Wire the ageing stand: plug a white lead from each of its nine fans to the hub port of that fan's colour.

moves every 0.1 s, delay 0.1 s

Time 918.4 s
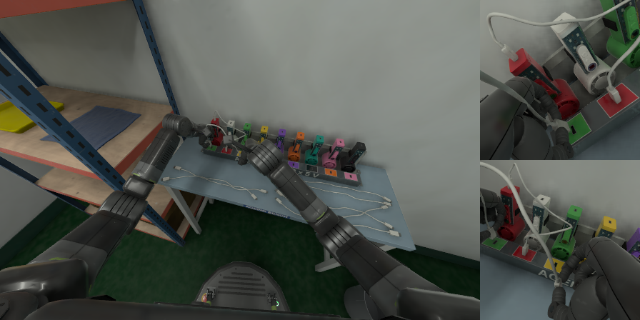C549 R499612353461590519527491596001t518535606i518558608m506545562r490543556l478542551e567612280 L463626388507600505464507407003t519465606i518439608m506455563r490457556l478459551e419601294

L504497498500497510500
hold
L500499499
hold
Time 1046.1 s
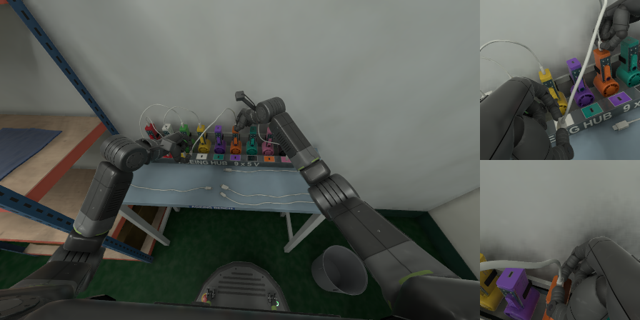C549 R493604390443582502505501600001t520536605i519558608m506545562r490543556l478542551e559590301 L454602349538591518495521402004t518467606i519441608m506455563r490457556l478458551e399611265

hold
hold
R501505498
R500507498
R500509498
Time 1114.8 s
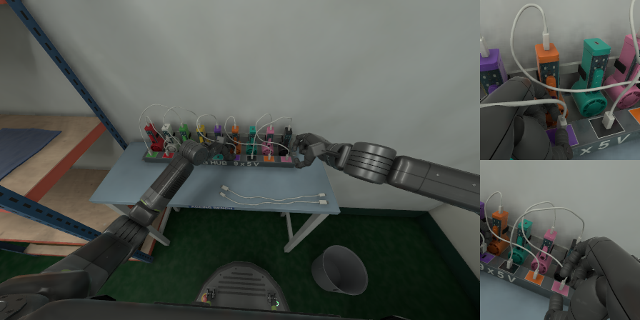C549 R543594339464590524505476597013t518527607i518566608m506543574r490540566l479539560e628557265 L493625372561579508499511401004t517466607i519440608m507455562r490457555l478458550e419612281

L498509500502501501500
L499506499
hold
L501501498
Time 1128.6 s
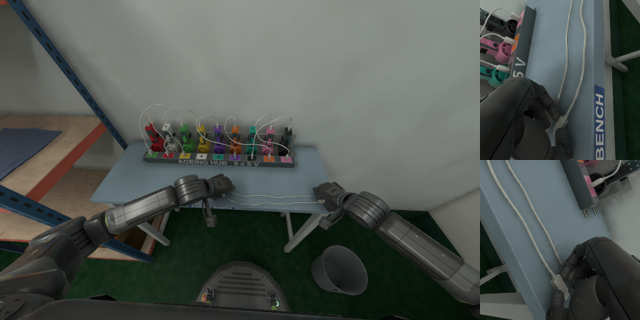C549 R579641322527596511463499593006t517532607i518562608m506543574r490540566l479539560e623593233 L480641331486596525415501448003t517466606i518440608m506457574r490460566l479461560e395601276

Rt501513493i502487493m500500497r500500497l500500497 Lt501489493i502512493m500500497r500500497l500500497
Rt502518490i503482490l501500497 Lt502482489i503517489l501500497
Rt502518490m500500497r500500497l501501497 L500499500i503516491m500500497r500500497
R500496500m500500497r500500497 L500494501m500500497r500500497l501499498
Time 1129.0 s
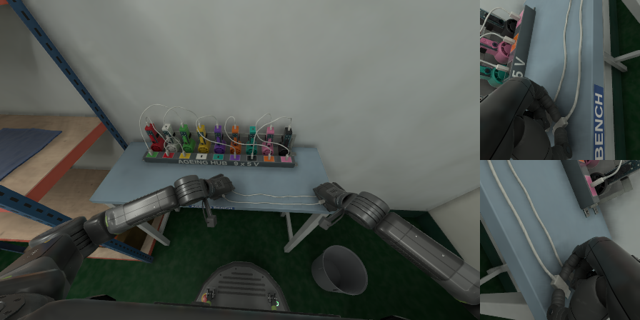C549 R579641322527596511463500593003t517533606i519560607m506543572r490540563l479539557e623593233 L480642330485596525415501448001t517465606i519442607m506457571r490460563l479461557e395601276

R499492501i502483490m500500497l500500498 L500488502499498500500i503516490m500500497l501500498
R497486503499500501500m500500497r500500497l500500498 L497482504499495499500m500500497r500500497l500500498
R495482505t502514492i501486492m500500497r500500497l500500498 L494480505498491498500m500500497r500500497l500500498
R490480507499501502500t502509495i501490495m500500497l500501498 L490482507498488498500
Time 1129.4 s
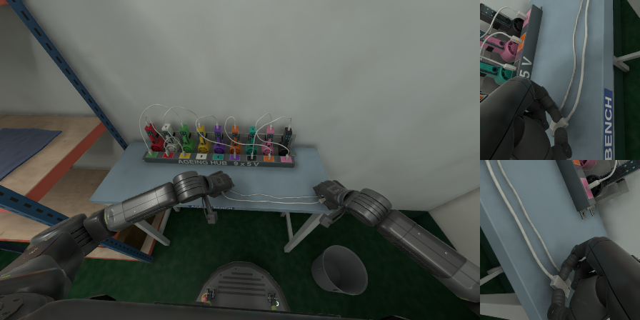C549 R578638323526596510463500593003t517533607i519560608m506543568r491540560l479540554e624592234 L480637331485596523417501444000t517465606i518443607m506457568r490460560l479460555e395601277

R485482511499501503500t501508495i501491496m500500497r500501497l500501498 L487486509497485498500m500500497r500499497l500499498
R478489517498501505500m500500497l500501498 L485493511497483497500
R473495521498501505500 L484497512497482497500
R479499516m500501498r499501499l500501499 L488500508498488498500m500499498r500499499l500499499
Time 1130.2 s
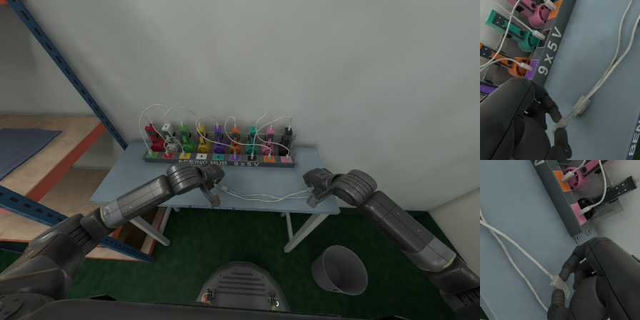C549 R568632331520598507465500594004t517533607i518559608m506545563r490541556l478542551e617599246 L473632336484598514437501423001t517465606i518443607m506456563r490459557l478459552e395601277

hold
hold
R500504513501500497500 L499507500502496504500
R501510525502500494500 L499514499505492508500
R500515524504500490500 L500518498506489510500
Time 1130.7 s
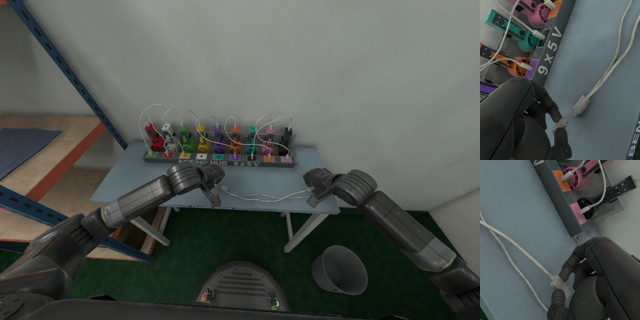C549 R568633332521598508465500594004t517533607i518559608m506545563r490543556l478542551e616600247 L473633336482597514438500422002t517465606i518443607m506455562r490458556l478458551e396601277

R500517514505501487500t502511495i502490495 L500517498506490510500
R499516504505501487500t502512494i503488494 L500514498505492508500
R499513501504500489500t501508496i501492496 L500511499505494506500t502486492i503512493r500499500
R498507499504500489500t500503499i500498499 L500506499505497508500t501495498i501505498
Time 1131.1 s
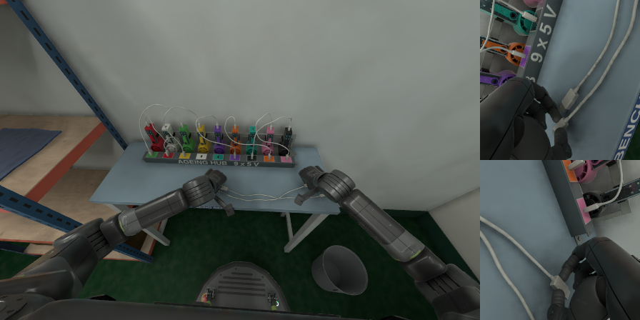C549 R569639339536593513466500594004t517533607i519559608m506545563r490543556l478542551e610605251 L472640335468593518449499414002t517465606i518443607m506455562r490458556l478458551e403607276

R498503499505500488500t500499500i498501500 L501502499506499511500t500501500i500499500r500501500
R498501499505500487500t500498500i499502500 L501501499507500513500t500502500r500501500
R498501499505500486500i499502500 L501501499507500514500t500503500i500497500
R497501499505500486500t500498500i499502500 L501501499507500514500
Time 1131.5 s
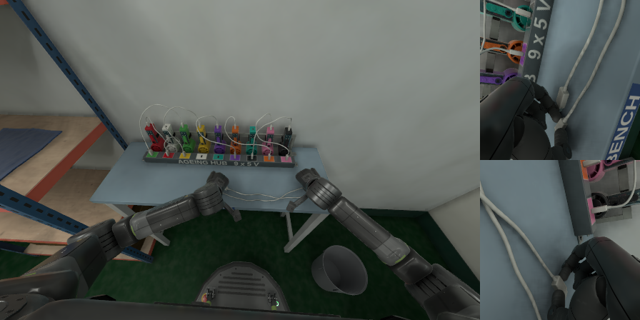C549 R569641340550585519466500594006t516532607i519560607m506545563r490543556l478542551e607608252 L472641336455586525452500412003t516466606i518442607m506455562r490458556l478458551e408609278

R498501499504500487500t501498500i500502500 L501501499507500514500e512501508
R498501499504500487500 L501501499507500513500i499498501
R498501500504500487500 L500501500507500513500i499498501
R498501500503500491500i500501501 L500501500504501509500
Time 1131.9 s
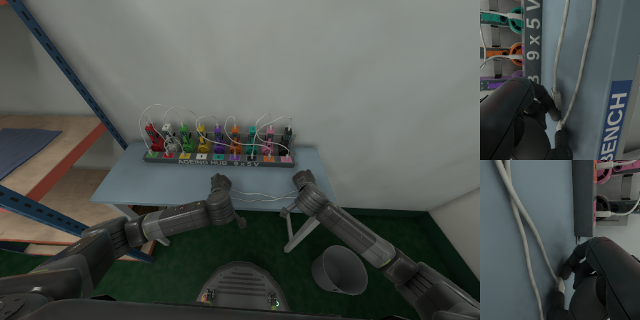C549 R569641340565572524466500594009t517530606i518562607m506545563r490543556l478542551e603610253 L472641336440573533452500412006t516468606i518441607m506455562r490458556l478458551e413610281

Lt501501500
hold
Rt501503500i500498501m500498511r500497511l501497509 L500501501500500500500t501498500i500501501m500502512r500501510l501503509
Rt501505500i500496501 Lt501495500i500504501
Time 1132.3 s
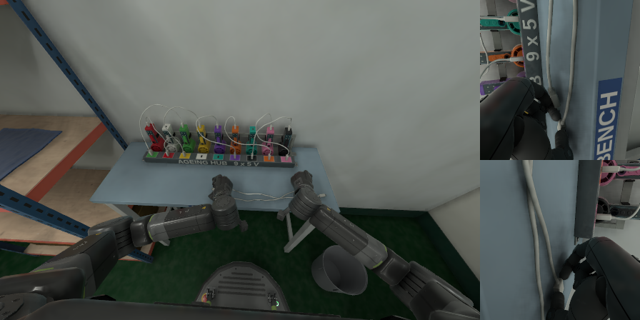C549 R568640340570566526466500594009t517529606i518562607m506545563r490543556l478542551e602611253 L472641336435567536452500412007t517469606i518440607m506455562r490458556l478458551e414611281

Rr500498509
Rt501504500i501495500l500500502 Lt501496500i501505500r500500503
R501501499t501502498i501496498 Lt501498498i501503498
Rt501509495i502490494m500501498r500500498l500500498 Lt501492495i502509494m500499498r500500498l500500498
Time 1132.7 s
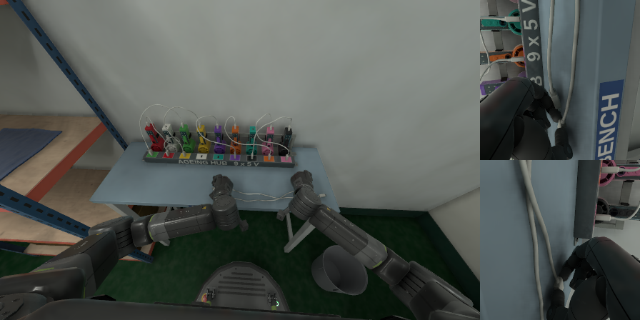C549 R568640340570566526466499594004t517533607i518560609m506543574r490540566l479539560e602611253 L472640336435567536452501412001t517466607i518442608m506457574r490459566l479461560e415611281

Rt502516490i503484489m500500497r500500497l501500497 Lt502485491i503515490m500500497r500500497l501500497
Rt502517490i503484489m500500497 L499502499t502484491i503516490m500500497
Rt502518490i503482489m500500497r500500497l501501497 Lt502483490i503517489m500500497r500500497l501499497
Ri503482489m500500497r500500497 Lm500500497r500500497
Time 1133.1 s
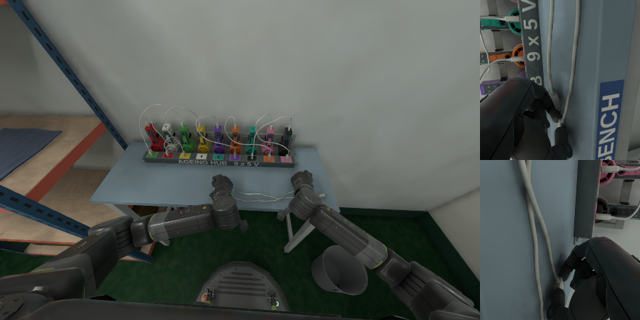C549 R568640340570566526466499594003t518533606i519559608m506543571r490540564l479539557e602611253 L472640336435567536452501412000t518465606i519442607m506457571r490460563l479461557e415611281

R500501500499500501500m500500497l500500498 L499501499t502483490m500500497l500500498
R501495501498500505500m500500497r500500497l500500498 L499498500497500497500m500500497r500500497l500500498
R501486502497500510500 L498493500495500494500
R495476503497501515500t502516491i504483490m500500497r500501497l500501498 L496488501495500492500m500500497r500499497l500499498
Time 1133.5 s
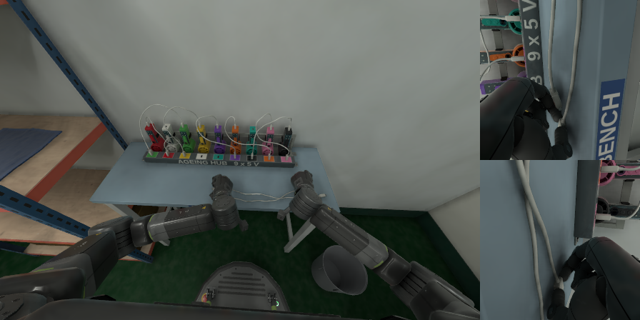C549 R568640340569568525466500594003t518533606i518559608m507543567r490540561l479539555e602611253 L472640336436568535452501412000t518465606i520443608m506457568r490460560l479460555e414611281

R487470503497502517500t501512494i502487493m500500497r500501497l500501498 L494485502496499490500t501487493i502514491m500500497r500499497l500499498
R481467503497503518500t501508496i502491495l500501498 L492485502497498489500t501491496i501510494l500499498
R478466503497504519500m500501498r499501498l500501498 L491484502497497488500t501493497i501509495m500499498r500499498l500499498
R475466504498504519500e487501521 L490484502497496487500m500499498
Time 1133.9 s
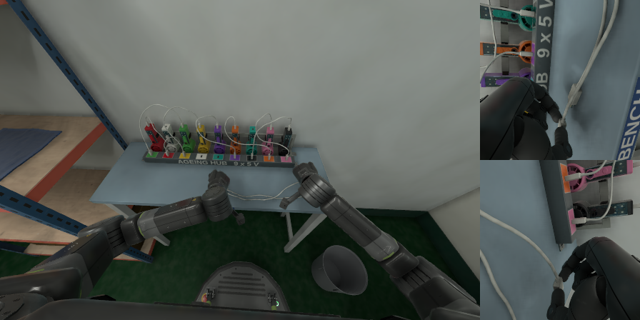C549 R564630340552583521468496595003t518533606i518559609m507544564r490541557l479541552e602610256 L470636336445578530453502412000t518465606i518443608m506457564r490459557l478459552e410609280

R472468505498504519500m500501499r499502499l500501499e484502522 L490484503497496487500r500499499
R467473505498504518500 L489484503497496487500
R463479506498503517500 L488483503497496487500
R457486507499503516500 L486484503497496487500
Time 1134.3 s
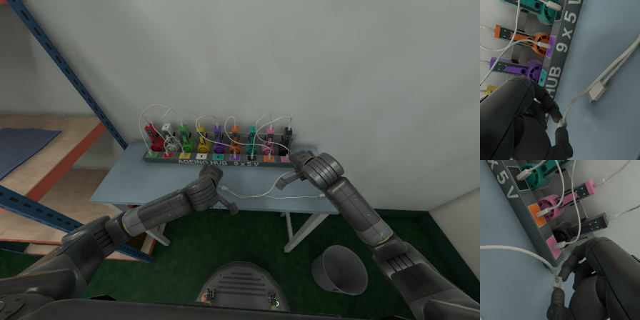C549 R552618342530594516475492597004t518533606i519559608m506545563r490542556l478542551e595610265 L467630337459588524459506409001t518465606i519443608m506456563r490458556l478458551e404607278

R454491508499503514500 L484485504497496487500
R450497508499503513500 L481487505497496487500e476488490
R447501508499502512500 L477488506497496486500e473485488
R444503509499502512500e462505512 L473488506497496486500
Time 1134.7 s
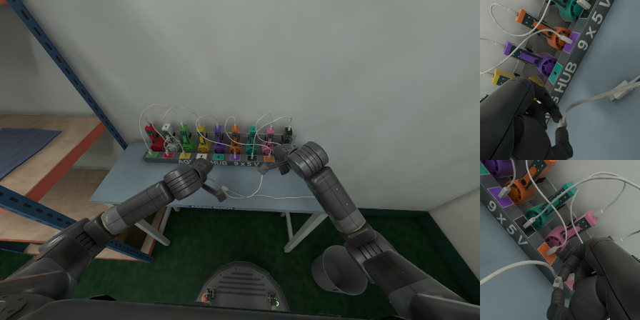C549 R533614345511599513481489598004t518533606i519559608m506545563r490543556l478542551e581614272 L461624338474595519465509407001t518465606i519443608m506456562r490458556l478458551e397603275

R443503509499502512500e472497517 L471488507497496486500
R443502509500503512500t501509496i502490494e483489521 L469490508498496487500
R444503509500503512500e487486523 L468492509498496487500
R445503509499502513500t501511495i502488493e478491517 L466492509497495487500
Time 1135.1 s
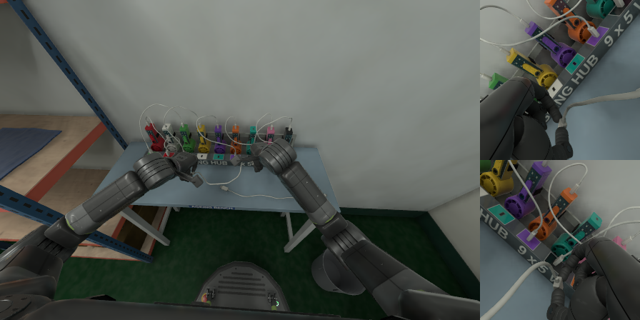C549 R510616349495599511486488598004t518533606i519559608m506545563r490543556l478542551e570613279 L451620341492599514473511404001t518465606i519443608m506456562r490458556l478458551e385596268

R446503509499502513500t501513494i502487492e468497509 L464492509497495487500
R446503508499502512500t502514492i502485490 L463492509497496487500
R446503508499502512500t502516491i501484489 L463492509497496487500
R447503509499502512500t503518490i497483488e471491509 L464492510497496487500
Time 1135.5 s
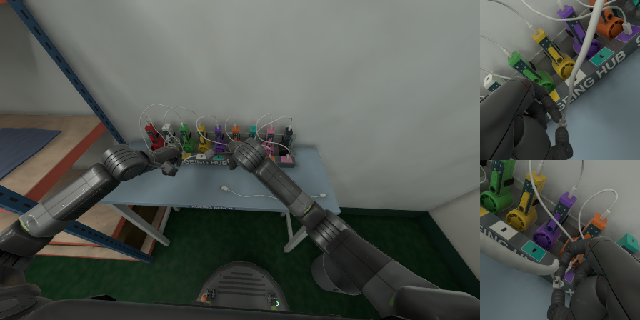C549 R486617352478597510492488599003t517533606i525558608m506545563r490543556l478542551e558610284 L437617345510599510481511403001t518465606i519443608m506456562r490458556l478458551e375587259

R447503510500503513500e480483517 L464492510498496487500
R454503513500503513500e487479520 L465492509498496487500
R461505516499503513500t502518489e487481517 L465493509497496487500
R470505520499502513500e491481516 L464492509497496487500
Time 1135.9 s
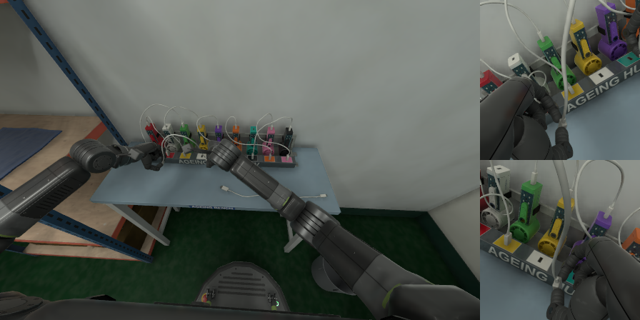C549 R465619357463592510497488599004t518533607i519559608m506545563r490543556l478542551e548605290 L423614349528596507488511401001t518465606i519443608m506456562r490458556l478458551e369578252

R478505523499502513500e495481515 L465492509497496487500
R489506526499502512500t502519489i503481488e501482515 L478494506499497492500
R498507528499503512500e504483514 Lt499492496m500499500r499499500
R504509525500502509500e505485511 L502499499500500500500
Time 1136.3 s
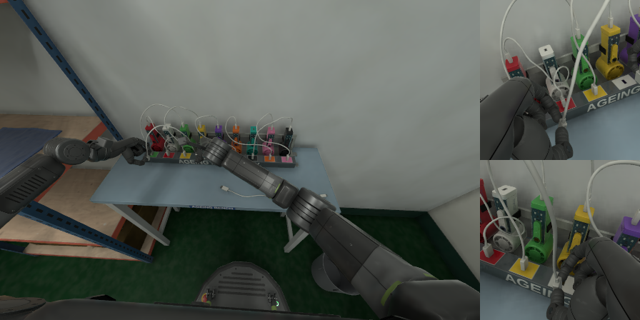C549 R454621366448585509502490600004t518533607i519559608m506545563r490543556l478542551e546597296 L410612352543590506495509401001t518465606i519443608m506456562r490458556l478458551e368573250

R504508519500501506500e502487508
R503505510500501503500e500493505
Rt501516491i503485491e499498502
Rt500511494i502489494m500501499r500501499
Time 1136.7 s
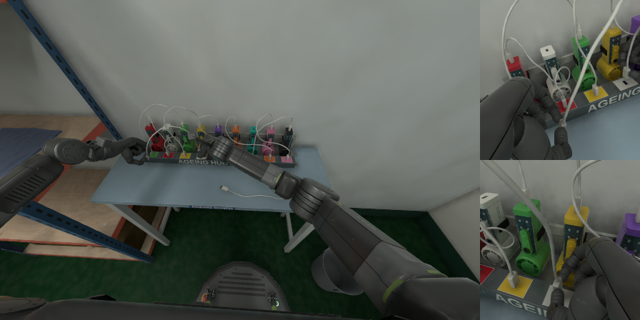C549 R454624374441580510505491600004t518533607i518559609m506545563r490543556l478542551e547592299 L410612352543590506495509401002t517465606i519443608m506455562r490457556l478458551e367573250

R501499499t501510495i502490495
hold
R501499499t501510495
hold
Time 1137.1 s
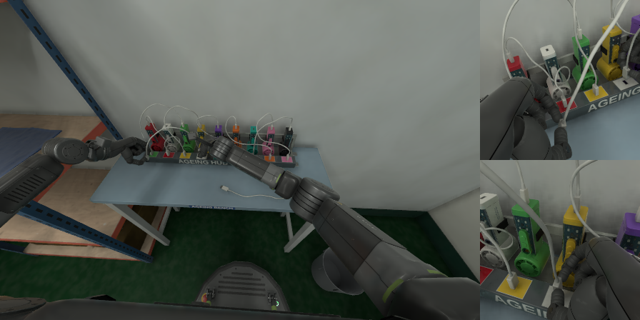C549 R454625374440580510505491599004t518533607i519559609m506546562r490543555l478542551e547592299 L410611352543590506495509401002t517465606i519443608m506455562r490457556l478458551e367573250

hold
R502498498 L502498498
hold
hold
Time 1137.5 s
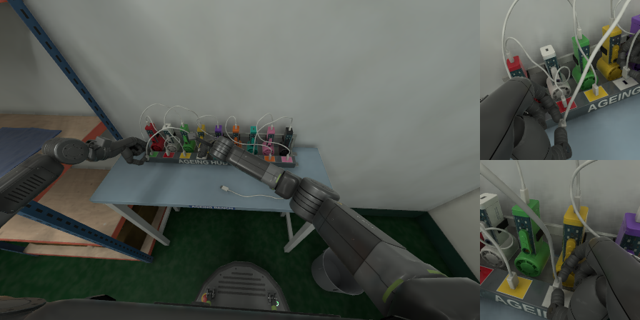C549 R454624374441580510505491599004t518533607i519559609m506546562r490543555l478542551e547592299 L410612352543590506495509401002t517465606i519443608m506455562r490457556l478458551e367573250

hold
R502503500501500499500 L501499499
R503507501502501497500e498497502
R502508500e499495503 Lt501493497
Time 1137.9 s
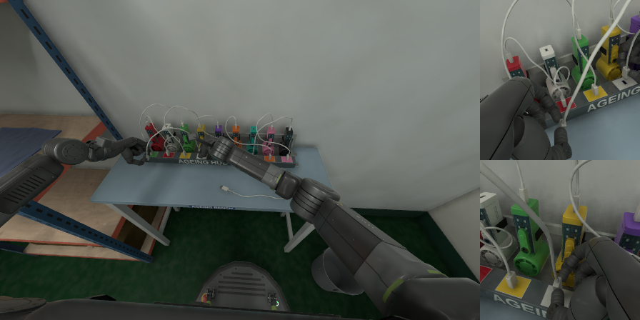C549 R455625374441580511505490599004t518533607i519559609m506546562r490543555l478542551e548592299 L410611352543590506495509401002t517465606i519443608m506455562r490457556l478458551e367573250

R501505500e500494503
R501502498e500495503
R501500498e501495503
R500500497e501495503
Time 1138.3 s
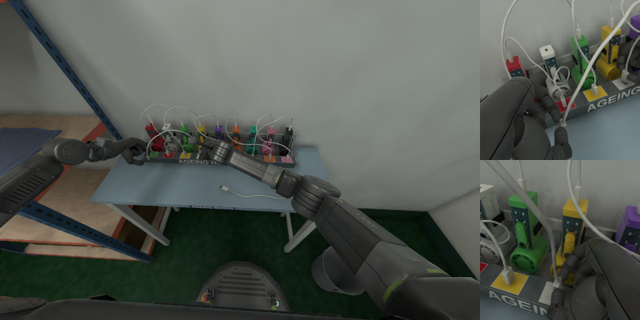C549 R455628374443581512506489599004t518533607i519559609m506546562r490543555l478542551e548591300 L411612352543590506495509401002t517465606i519443608m506455562r490457556l478458551e367573250

R501501497e501495503
R501502498e501495503
R502504499t501512494i502488493m500499501e500496503
R502506500t501513493i502486492e500497502
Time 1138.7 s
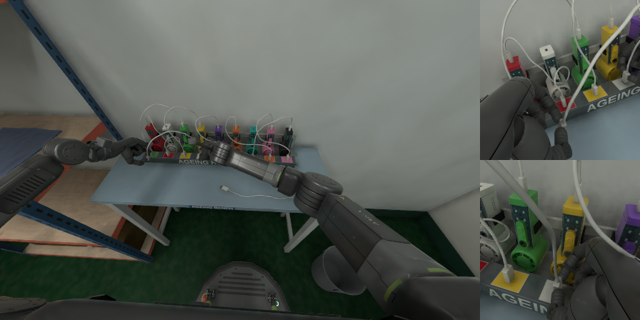C549 R455628374443581512506489599004t518533607i519559609m506546562r490543555l478542551e549589302 L410612352543590506495509401002t517465606i519443608m506455562r490457556l478458551e367573250

R503507500t501515492i502485491e499497501
R502507500t501517491i501484490e498498501
Rt501518491i500482489
Rt502519490i502481488
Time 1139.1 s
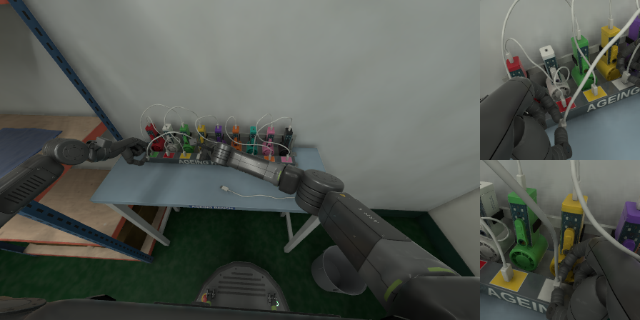C549 R455629374442581512506489599003t518533606i520559608m506545563r490543555l478542551e549587303 L410612352543590506495509401002t517465606i519443608m506455562r490457556l478458551e367573250

hold
hold
hold
hold
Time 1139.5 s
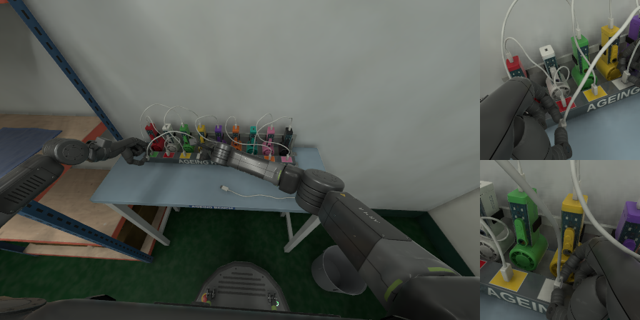C549 R455629374442581512506489599004t518533606i518559608m506545563r490543555l478542551e549587303 L410612352543590506495509401002t517465606i519443608m506455562r490457556l478458551e367573250

hold
R502502499500500500500t501513494i503487493
R502500499t500503499i501496499e501497502
R501499499t500499500i499501500e500496502
Rt500498500i497502500e499497501
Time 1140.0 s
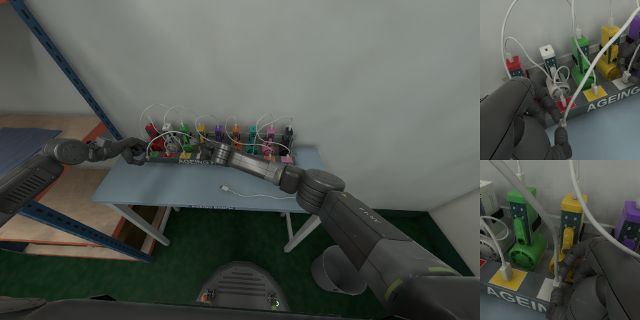C549 R455629374442581512505489599003t519533606i521559609m506545563r490543555l478542551e550587303 L410612352543590506495509401002t517465606i519443608m506455562r490457556l478458551e367573250

Rt500497500i499503500
R501499499t500497500i499503500
R499494499498500497500t500497500i499503500e495488506
R498489500496500494500t499499500i499503500m500499503r500498502l500499502e491479509
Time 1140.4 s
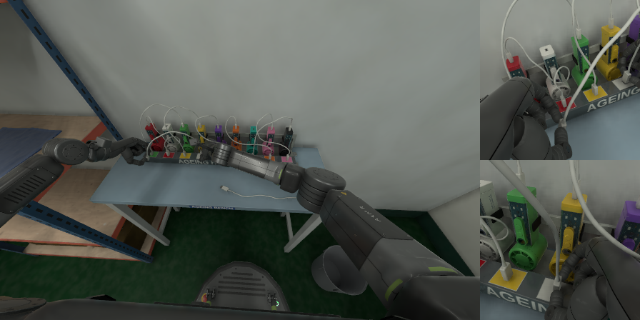C549 R455629374443581512505489599008t519530606i518562609m506545563r490543555l478542551e550586303 L410612352543590506495509401002t517465606i519443608m506455562r490457556l478458551e367573250

R497485500494500491500i500502499m500499507r500499503l500499503
R497486500494500491500t499501500m500499507r500499503
R498489500
Rt500505500i501496501m500500506r500498508l501498507
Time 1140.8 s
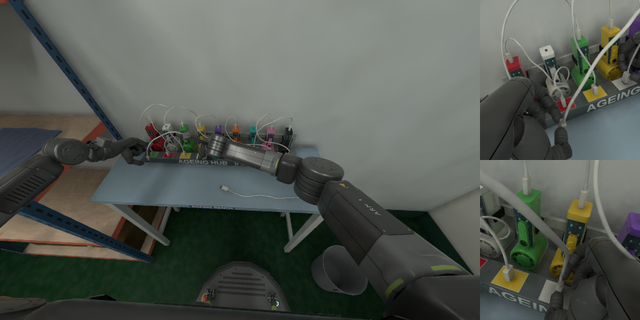C549 R454626373451587507505495600008t518529606i518562607m507543569r490542558l478541553e546578307 L410611352543590506495509401002t517465606i519443608m506455562r490457556l478458551e367573250

Rt500505500l501498506
Ri500496500
Rt500503500
hold
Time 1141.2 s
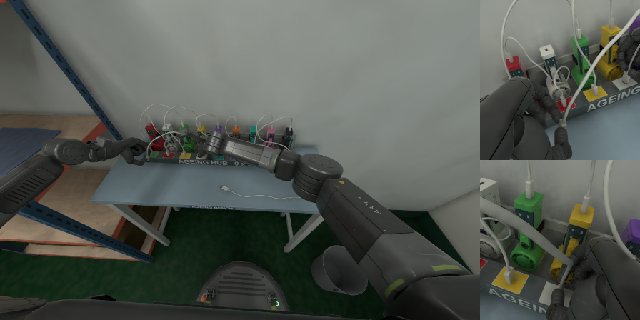C549 R455625374453588506505496600002t518534606i519558608m507543574r490540565l478539559e546577307 L411612352543590506495509401002t517465606i519443608m506455562r490457556l478458551e367573250

Rt500502500
Rt500500499i501497499m500500499
Rt500499500i500499500m499500500
Rt500500499i500498499
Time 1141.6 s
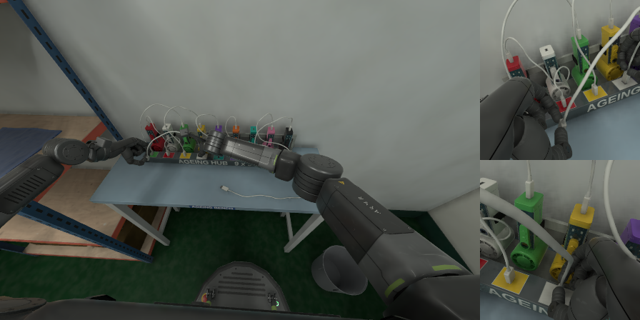C549 R455625374453588506505496600000t518536606i518558608m507543574r490540566l478539559e546577307 L411612352543590506495509401002t517465606i519443608m506455562r490457556l478458551e367573250

Rt500505498i500496498m500500498r500501498l501501498
R501500499t500501500i500501500m500500501r500501500l501500500
R500502500i500502501m500500501r500500501
R500505501l500500501
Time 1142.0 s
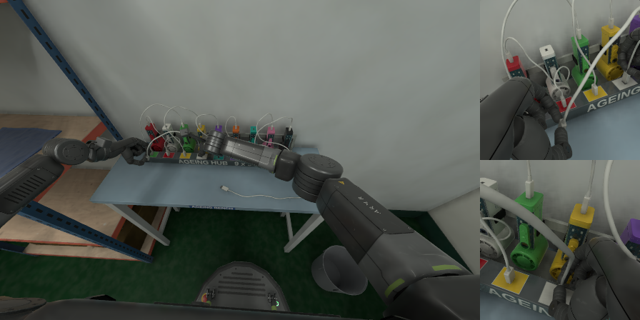C549 R455625374453588506505496600000t518538605i519555606m506543573r490541565l479539558e546577307 L411612352543590506495509401002t517465606i519443608m506455562r490457556l478458551e367573250

R500508500
R501511500t499499502
R501514500499500499500i499501501
R502515500t498498502
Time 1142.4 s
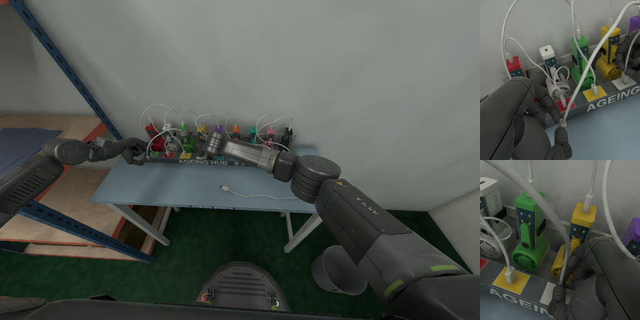C549 R454626375452587506505496600000t519538604i519557606m506543575r490540566l479539559e544578307 L410611352543590506495509401002t517465606i519443608m506455562r490457556l478458551e367573250

R503515500t499500501i500499500m500500499r500500499l500500499 Lt502493498i502509494
Rt498502500i500497500m500500497r500500497l500500497
Rt499504499i501495499l501500497
R502506500t498503500i500497500l501500499
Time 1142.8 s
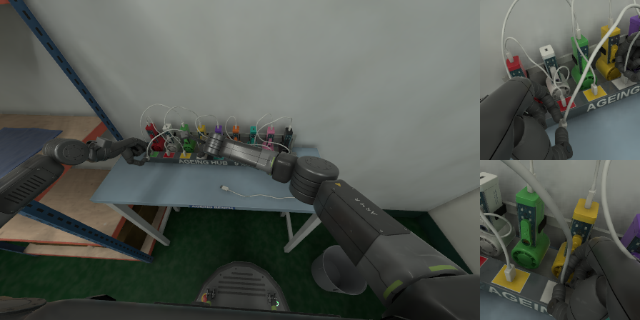C549 R454627375452588506504496600000t520538604i519556605m506543574r490540565l478539558e544578307 L410612352543590506495509401002t518465607i520443608m506455562r490457556l478458551e367573250

R502499500t498499501i499501501m500500501r500500501l501500501
R503494499502501497500t498494502i499506502m500500502r500500502l500500502
R506492498506501493500t498492503i499507502
R508491498509501490500t499493502i499508502l500500502
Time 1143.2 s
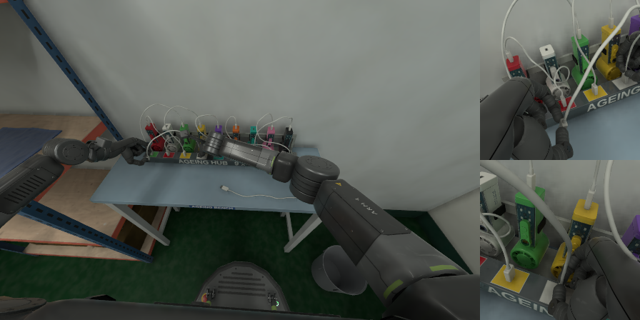C549 R454626374454589506505496600000t518537605i519557606m506543573r490540565l479539558e544578306 L410612352543590506495509401002t518465607i520443608m506455562r490457556l478458551e367573250

R509491498510501489500i499506501m500500501r500500501
R508492497510502489500t500499500i499505501e498492502
R508493497510502489500i499502500e497492503
R506494497508501491500i500499500
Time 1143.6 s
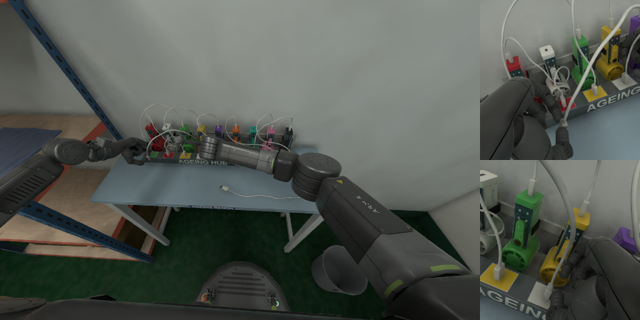C549 R458624374467593519505482598008t517531607i518565608m506543574r490540566l479539560e545576307 L411612352543590506495509401002t518465607i520443608m506455562r490457556l478458551e367573250

hold
R501497499502500499500
hold
hold
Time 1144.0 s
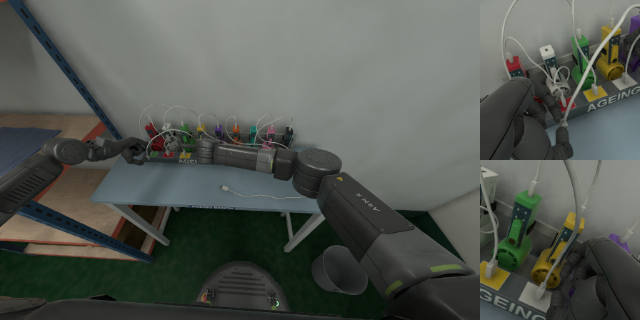C549 R459622374475593526504474596008t518531607i518564608m506543574r490540566l479539560e544574308 L411611352543590506495509401002t518465607i520443608m506455562r490457556l478458551e367573250

hold
hold
R501500498
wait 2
R501499499
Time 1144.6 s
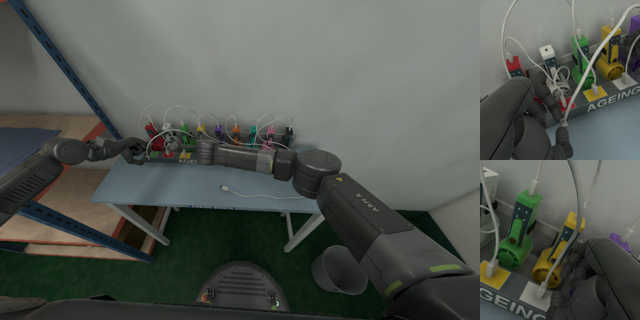C549 R459623373475593526504474596008t518531607i518564608m506543574r490540566l479539560e544574308 L411611352543590506495509401002t518465607i520443608m506455562r490457556l478458551e367573250

hold
Lt501492496
hold
R501498496t500497500i500502500 L502495501
R501493478 L507478508501501503500
R502486459t500497500 L511461517503501505500
